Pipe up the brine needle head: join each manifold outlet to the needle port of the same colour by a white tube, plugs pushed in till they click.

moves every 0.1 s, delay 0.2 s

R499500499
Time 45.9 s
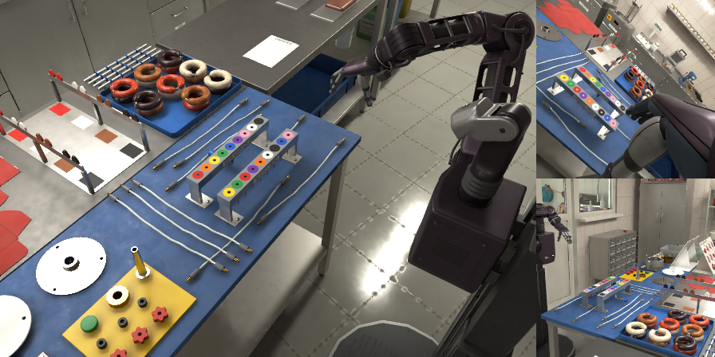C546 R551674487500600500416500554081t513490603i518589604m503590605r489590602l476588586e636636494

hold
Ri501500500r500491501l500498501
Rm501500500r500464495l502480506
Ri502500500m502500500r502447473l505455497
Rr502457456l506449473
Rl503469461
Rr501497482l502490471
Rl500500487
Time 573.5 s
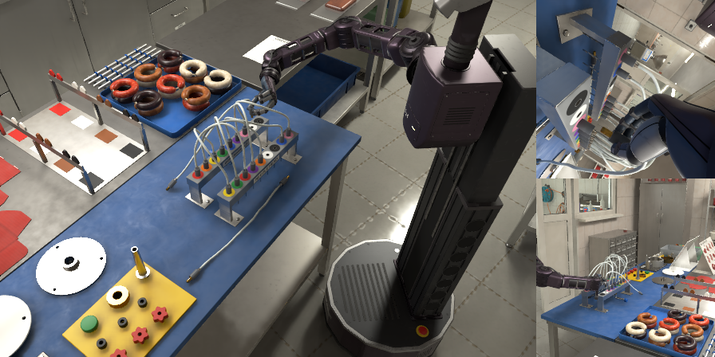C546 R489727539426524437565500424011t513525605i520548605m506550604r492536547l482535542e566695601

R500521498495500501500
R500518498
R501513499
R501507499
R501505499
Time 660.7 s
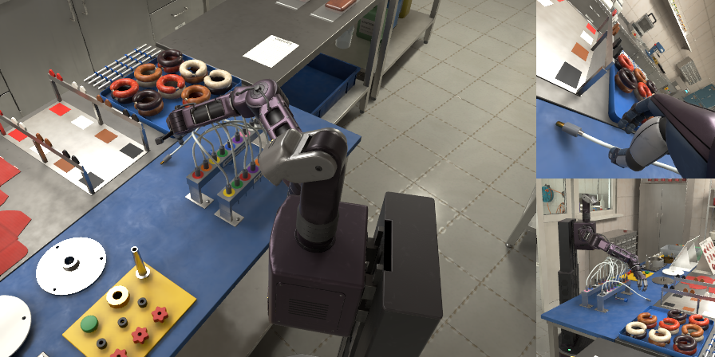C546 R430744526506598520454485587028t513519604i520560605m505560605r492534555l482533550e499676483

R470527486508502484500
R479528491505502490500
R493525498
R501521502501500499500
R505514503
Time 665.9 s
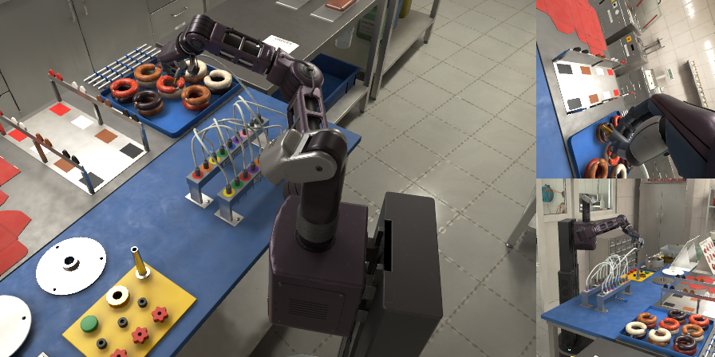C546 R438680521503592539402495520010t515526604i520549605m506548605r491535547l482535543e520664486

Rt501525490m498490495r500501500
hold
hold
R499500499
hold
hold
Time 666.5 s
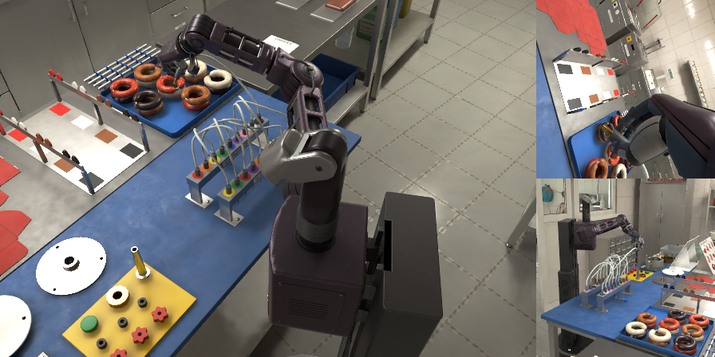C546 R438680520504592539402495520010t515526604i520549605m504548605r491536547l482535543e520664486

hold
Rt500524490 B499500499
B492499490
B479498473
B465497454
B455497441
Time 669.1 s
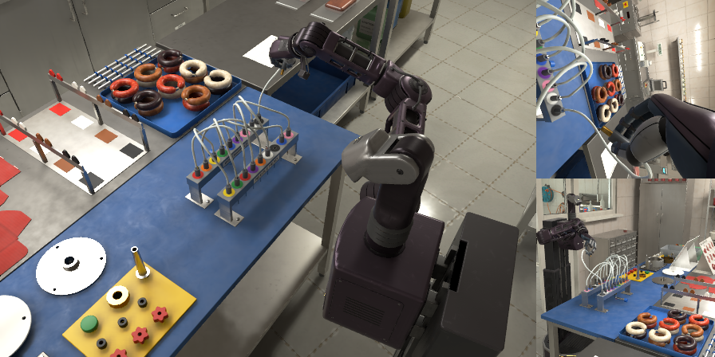C546 R512683535514580559405494531010t513526604i520549605m504548605r491536547l482535543e584669479

R520514498531484496500
R520514499530485498500e536538475
R520516500531485500500
R520515501530485502500
R519515499528483503500t500524490m500490495
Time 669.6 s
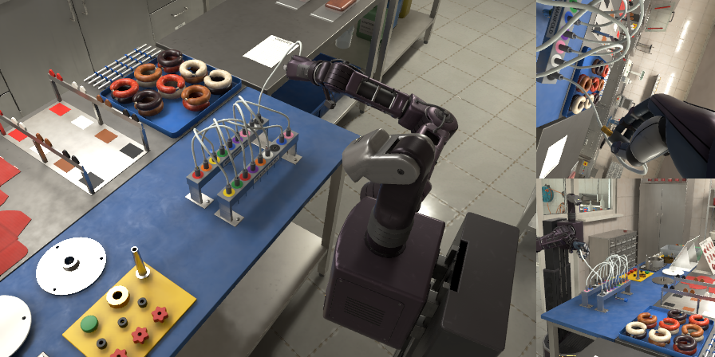C546 R521688536499540592400492503010t513526604i520549605m504548605r491536547l482535543e601686470

R516513497523482503500
R510510492515481502500
R504505489506481500500
R498500486497482498500
R493498484491483495500
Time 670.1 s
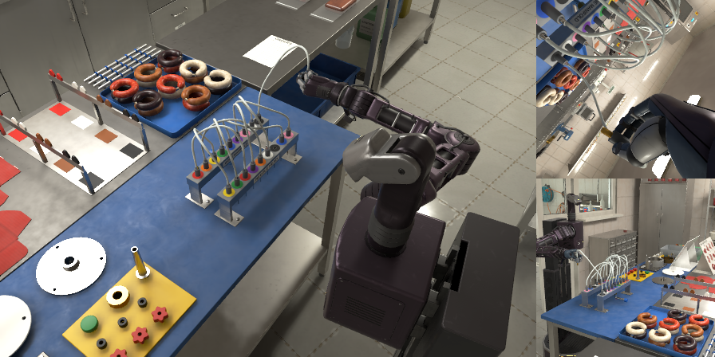C546 R528694534471504596404493472010t511527604i520548605m505550605r491536547l482535543e614695458

R491498484489484493500e497442506
R488498482487483491500e490447507
R488497480485481489500t504524490m500488494e485451507
R486498478484479486500e479454509
R485499477485478484500
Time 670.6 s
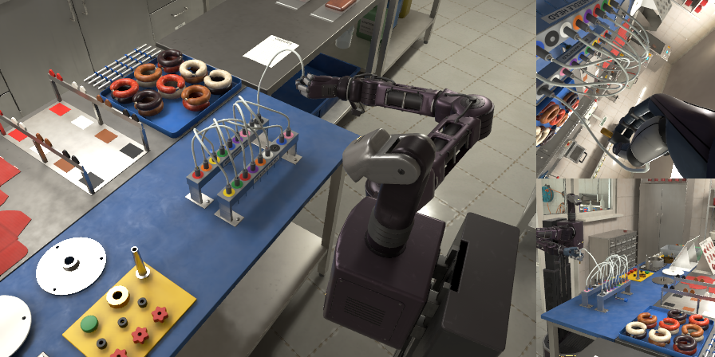C546 R525693527447521582416495447010t511527604i520548605m505550605r491536547l482535543e615669460

R484504476487478484500
R486512478492480488500
R488522481497483495500
R491532484503486504500
R493539487507489510500
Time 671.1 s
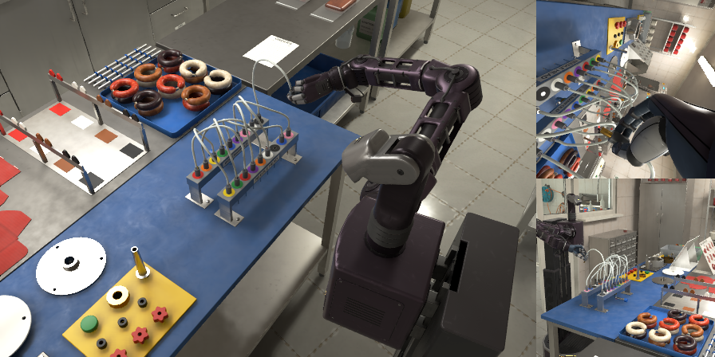C546 R518696515431549554438499422010t512526604i520548605m506549605r491536547l482535543e605653465

R494544489509491513500
R494545492509494513500
R493543494507495511500
R494537497505497508500t504524490
R495528499503498504500
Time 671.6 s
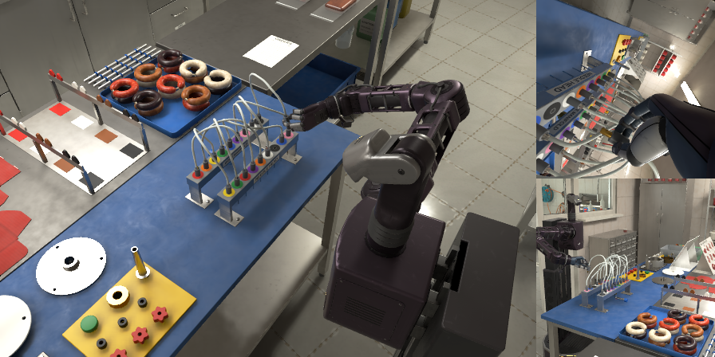C546 R514715510417531546451499413010t512526604i520548605m506549605r491536547l482535543e603666470

R496520500
R497512500
R498507499500500500500
hold
R499501499
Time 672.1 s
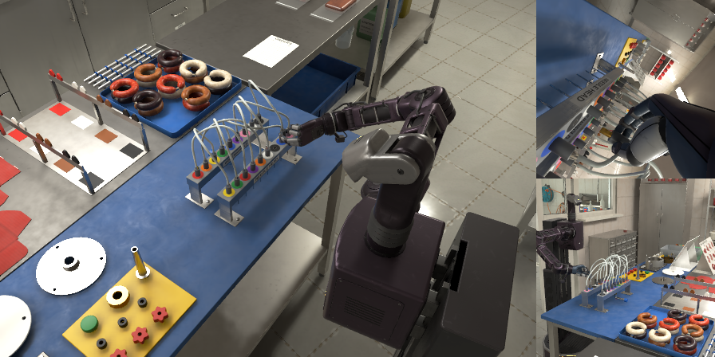C546 R512726510414525545454500411010t513526604i520548605m506549605r491536547l482535543e598673473

Rt505524490m498488494
hold
hold
hold
hold
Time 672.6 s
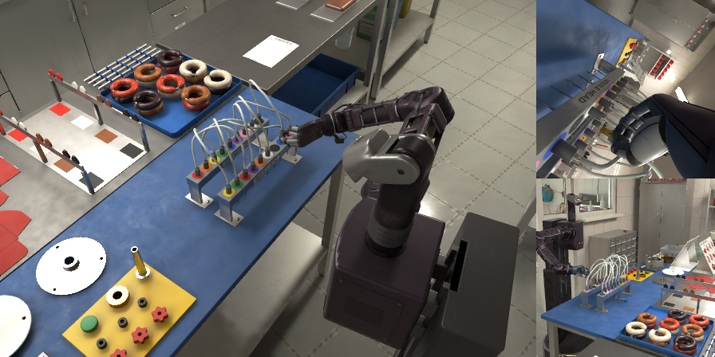C546 R512727510414524545454500411010t514526604i520548605m505549605r491536547l482535543e597674474

hold
R496502501500500501500
R492506503
R487511505500500502500
R485514506500501502500
R488515505
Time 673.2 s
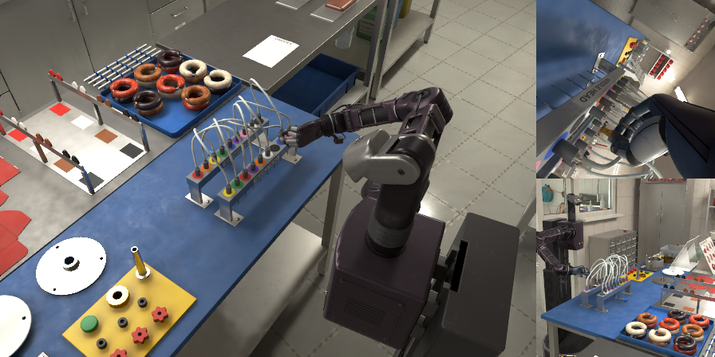C546 R511728511414524545454499411010t514526604i520548605m505549605r491536547l482535543e596675474

R493515502
R498512500
R499510499
R500506500
R500505499
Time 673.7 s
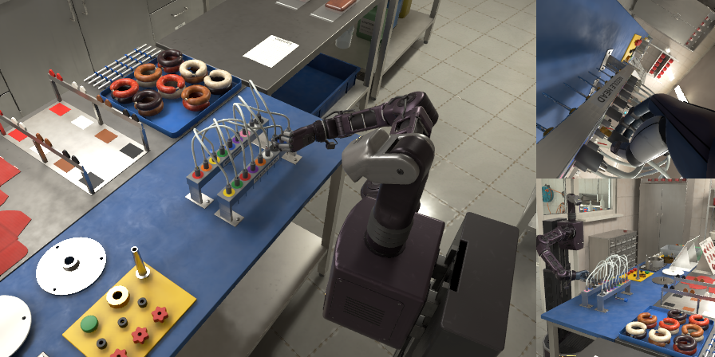C546 R506734513414522545453498412010t514526604i520548605m505549605r491536547l482535543e590680477

hold
hold
hold
R499502499t504533483i497484493m499485492
R499505500t504535481i496482492m499484491
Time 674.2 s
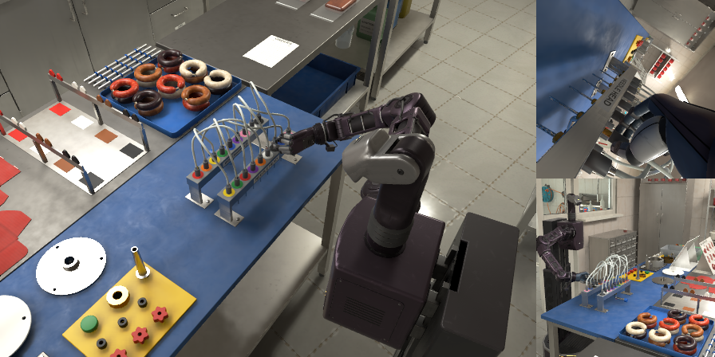C546 R507736513414522545453498412010t514526604i520548605m505549605r491536547l482535543e589681477

R500507500t504536480i495481491m499482490
R500509501500500500500
R500510502
R499510502
R499507502
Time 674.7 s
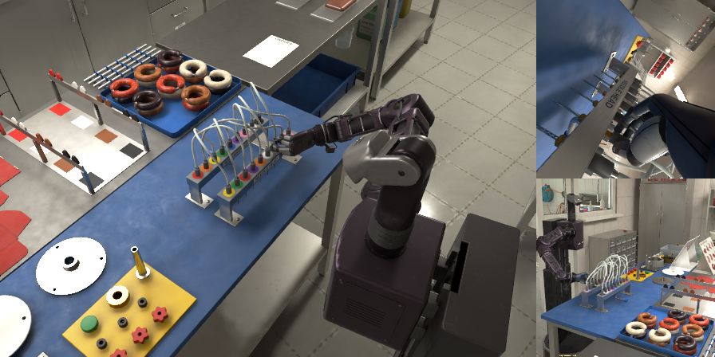C546 R507738512413521545453498412009t512527604i521547605m505549605r491536547l482535543e587682478

hold
Rt508535481m499481489
hold
hold
R499504502t505519493i498490496m500490495
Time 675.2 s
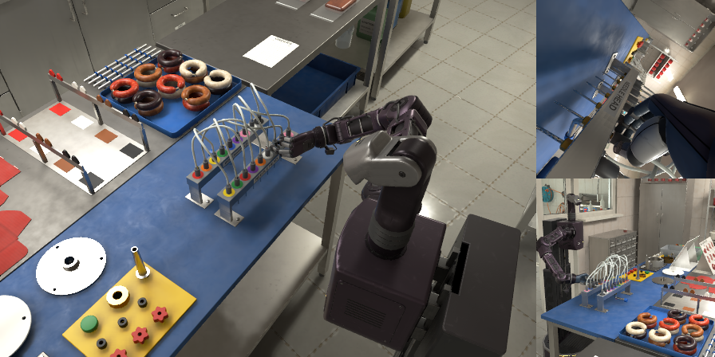C546 R507739512413521545454498411009t511527604i520548605m505549605r491536547l482535543e586683478

R499502501t499500500i500499500m501500500
R499500501t500498500i500502500m500502500
R498499501t500496500i500504500m500504500
Rt501495500i500506500m500505500r500500501l500500501
Rt502497500i499506499m500505499r500500503l500499504
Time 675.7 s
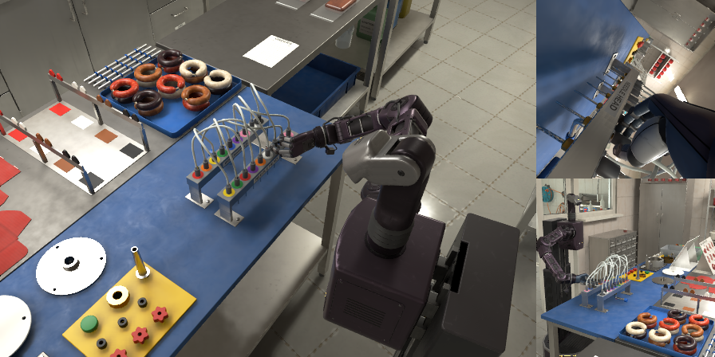C546 R507739513413522545454498411013t510525604i521550606m505552606r491536547l482535543e587683478

Rt502499500m500502499r500499503
Ri499501500r500498505l500499502
R499496498t501501501r500499503l501499503
R499493499500500499500r500500503
R498487500501500498500r500500502l501499502
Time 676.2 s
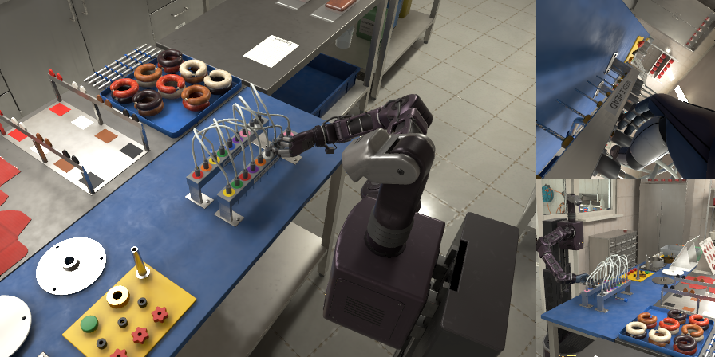C546 R506739513413522545453498412021t512522604i520556605m505556605r491534552l481533546e587683478

R497482501501500498500l500500502
R496482501r500500501
R495487500500500499500r500500501
hold
R498498500r500499501
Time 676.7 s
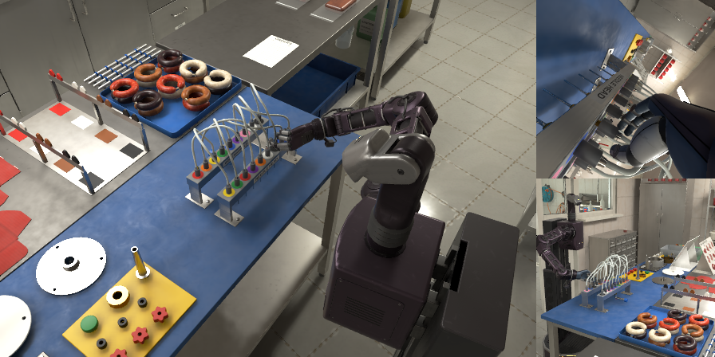C546 R505733514414523545453500412020t513523605i520556605m505556605r491534554l482533550e590680477

hold
Rt500506500i500495500m500496501
hold
Rt500506500i500495500m500495500
Rt500506500i500495500m500494500
Rt500505500i500495500m500494500
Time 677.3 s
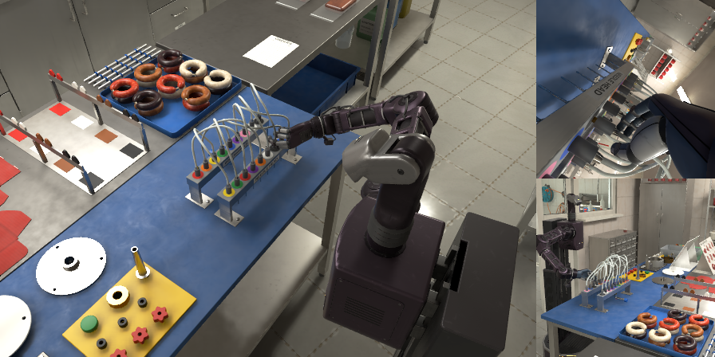C546 R505732514414524545453500412013t513527605i520552605m505553606r492534556l482533550e590679477

Rt500506500i500495500m500495500
Rt500505500i500494500m500494500
Rt500506500i500494500m500494500
Rt500507499i500499499m500494499
Ri499495498m500498499
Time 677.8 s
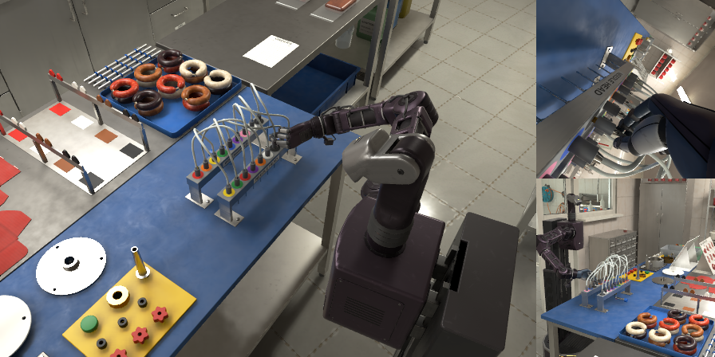C546 R505732514414524545453500412000t513534605i520547606m505545606r492534556l482533550e590679477

Rt501515495i498489496m499494497r500500499l501500499
Rt502522492i497486495m499491495r500500497l501500498
R500501500t502526490i496485494m499489494
R500504500l501500498
R500507501r500500498l501500498
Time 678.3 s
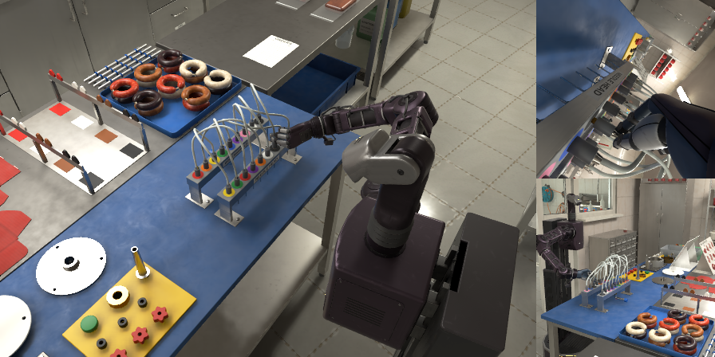C546 R505732514414524545453500412000t513534606i522545606m505541606r492534554l482533549e590679477

R500509501r500500498
R500512501r500500498l500500498
R500515501r500500498l500500498
R500517502r500500498
R499517502r500500498l500501498
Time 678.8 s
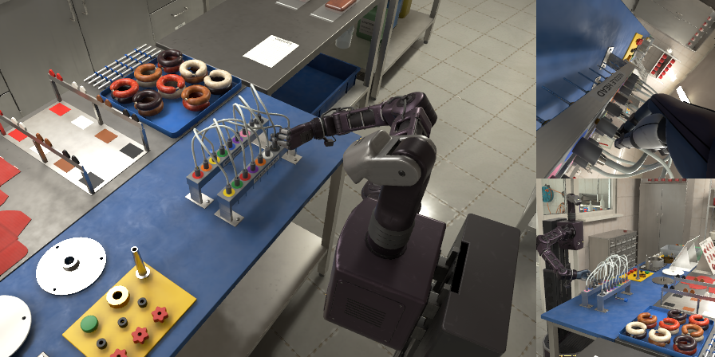C546 R505733514414523545453500412000t511535606i516545606m504540605r492533551l483533546e589680477

R499516502r500501498
hold
Rl500501499
Rr500501499
hold
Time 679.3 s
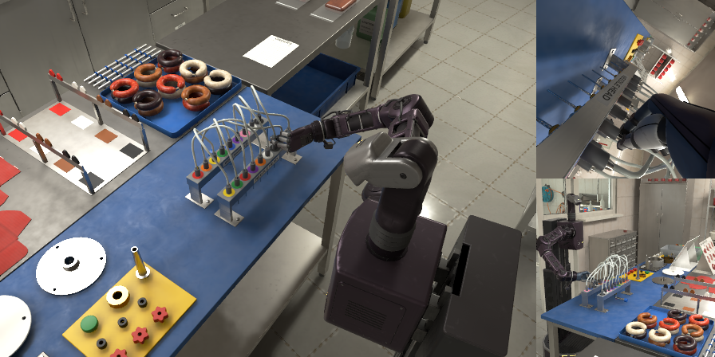C546 R505735514414522545453499412000t507535605i516545606m505541606r492534548l482534544e587682478

Rt508524491l500501500
R500510502t507515495i502490496m500496496r500500501l500500501
R500508502t506498499i503501499m501509499r500499503l501499504
R500504501t506485499i502513499m501517499r500499506l500499504
R500499499t506483499i502513498m500516500l500499505
R500490498t503484499i502512498
R500485496t501493499i501506499r500500502l500499502
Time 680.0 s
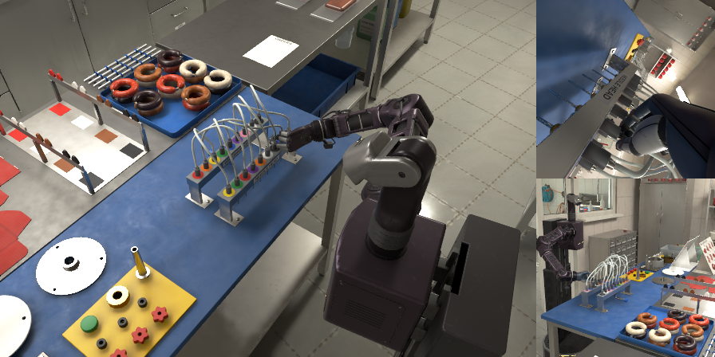C546 R505736514414524545453499412007t511531605i518551606m505550605r492534551l482534546e587682478

R500489496t499495500i500501500m500501500
R499494498i500498501r500500502l500500501
hold
R500498499
R503497497
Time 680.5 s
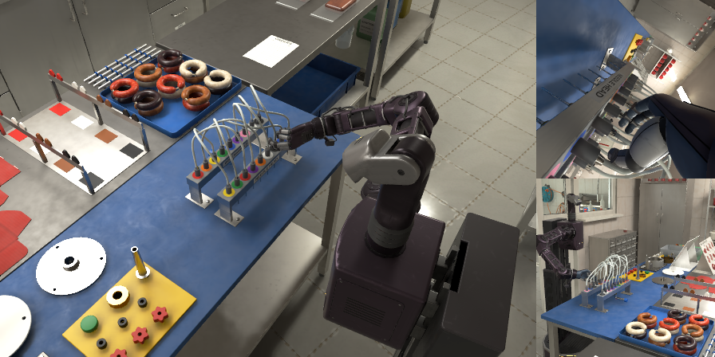C546 R506732514414524545453500412030t514517604i520561605m505560605r492534555l482533550e590679477

R506494495t498500501
R512491492t498500501
R517488489t499501500
R522483487t500502500
R526479485
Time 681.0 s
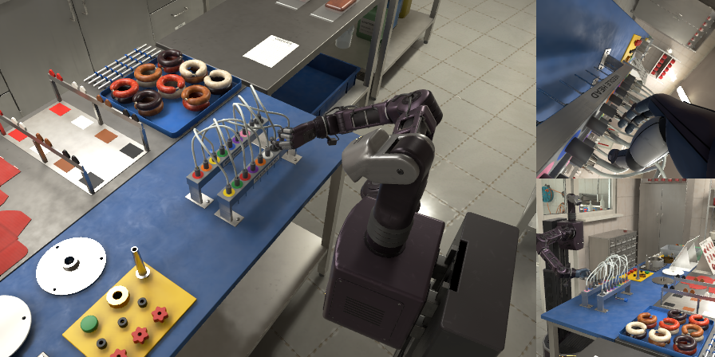C546 R508730513414524546453500412030t512517605i520560605m505560605r492534556l482533550e593677476

R529474483e529480482
R530472483
R528473484
R524476486
R516482490
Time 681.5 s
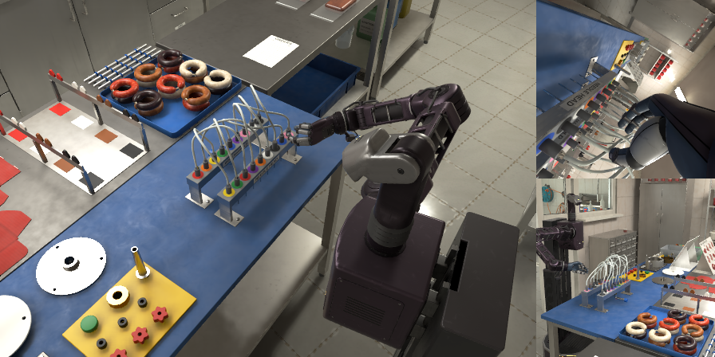C546 R521720506414524546453500412028t512519605i520560605m505560605r492534556l482533550e605668468

R510488493
R504495496
hold
hold
hold
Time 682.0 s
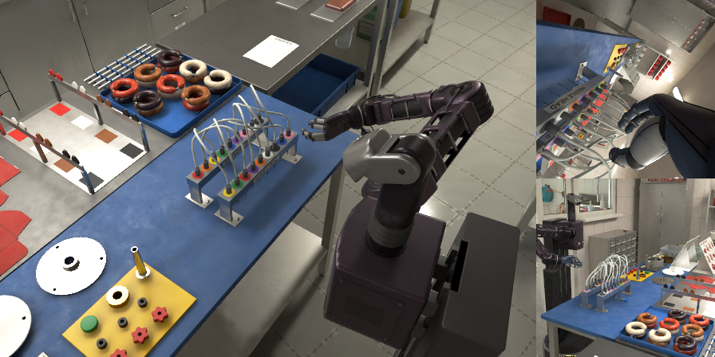C546 R529712501414524545453500412028t512519605i520560605m505560605r492534556l482533550e612661462

hold
hold
R498500500
hold
hold
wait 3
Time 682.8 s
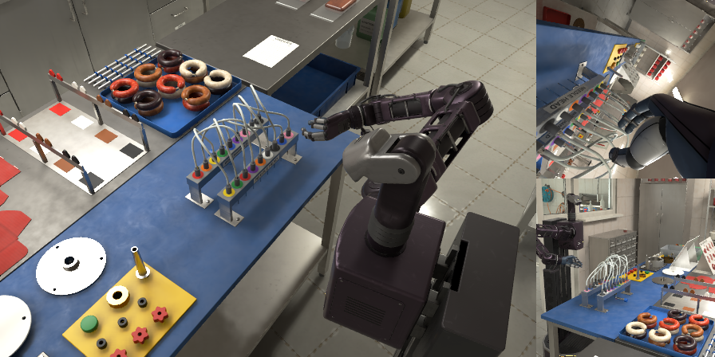C546 R528712502414524545453500412028t512519605i520560605m505560605r492534556l482533550e612661462

hold
hold
hold
hold
hold
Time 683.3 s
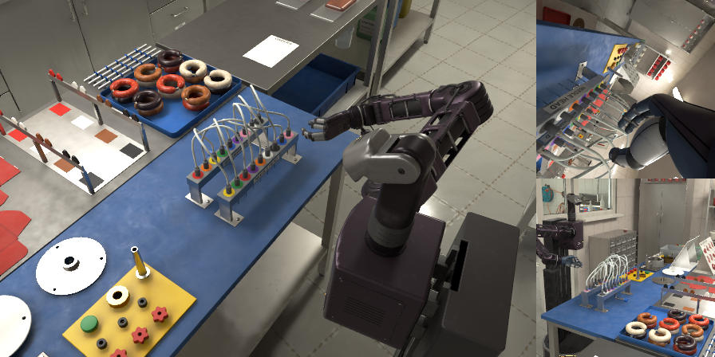C546 R528712502414524545453500412028t512519605i520560605m505560605r492534556l482533550e612661462

hold
hold
hold
hold
hold
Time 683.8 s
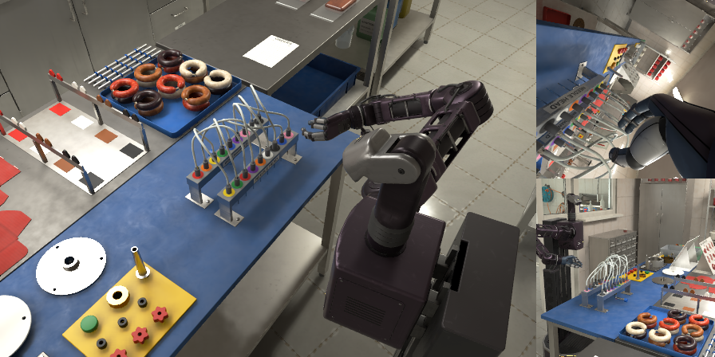C546 R528712502414524545453500412028t512519605i520560605m505560605r492534556l482533550e612661462

done
